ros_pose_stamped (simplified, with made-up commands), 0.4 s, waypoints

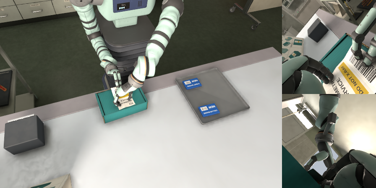R 489 -180 861, 94 -5 -34, 34 -2 94, 0, tips 13 33 104, 18 40 105, 3 43 105. L 566 -183 859, 4 1 -100, -13 99 0, 36, tips 13 -15 104, 18 -64 105, 4 -63 105. Base. Camera 1017 -295 1541, -55 23 -81, 35 94 3
right_pose: {position: {x: 0.4892, y: -0.1804, z: 0.8612}, orientation: {x: 0.594, y: 0.564, z: 0.396, w: 0.416}}
right_gripper: {position: 0.0000}
right_thumb: {thumb_x: 0.0128, thumb_y: 0.0328, thumb_z: 0.1043}
right_index: {index_x: 0.0184, index_y: 0.0398, index_z: 0.1047}
right_middle: {middle_x: 0.0032, middle_y: 0.0433, middle_z: 0.1047}
left_pose: {position: {x: 0.5656, y: -0.1833, z: 0.8589}, orientation: {x: -0.064, y: 0.998, z: 0.003, w: 0.020}}
left_gripper: {position: 0.0360}
left_thumb: {thumb_x: 0.0129, thumb_y: -0.0150, thumb_z: 0.1041}
left_index: {index_x: 0.0178, index_y: -0.0638, index_z: 0.1052}
left_middle: {middle_x: 0.0037, middle_y: -0.0635, middle_z: 0.1050}
base: {forward: 0.0000, left: 0.0000, turn_left: 0.000}

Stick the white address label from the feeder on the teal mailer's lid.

right_pose: {position: {x: 0.4891, y: -0.1804, z: 0.8611}, orientation: {x: 0.593, y: 0.564, z: 0.396, w: 0.416}}
right_thumb: {thumb_x: 0.0166, thumb_y: 0.0477, thumb_z: 0.0991}
right_index: {index_x: 0.0172, index_y: 0.0341, index_z: 0.1017}
right_middle: {middle_x: 0.0035, middle_y: 0.0403, middle_z: 0.1027}
left_pose: {position: {x: 0.5661, y: -0.1856, z: 0.8523}, orientation: {x: -0.065, y: 0.998, z: 0.002, w: 0.024}}
left_gripper: {position: 0.0361}
left_index: {index_x: 0.0178, index_y: -0.0643, index_z: 0.1054}
left_middle: {middle_x: 0.0037, middle_y: -0.0633, middle_z: 0.1056}
base: {forward: 0.0000, left: -0.0001, turn_left: 0.000}
